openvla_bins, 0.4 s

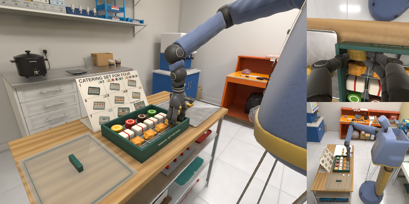R 137 101 857, 7 88 48, -66 40 -64, 44, tips 0 -34 177, 15 33 178, -15 33 178. Base. Camera 471, 3 -93 -37

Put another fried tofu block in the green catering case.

128 111 120 128 125 126 73 128 128 128 128 128 128 128 128 128 128 128 128
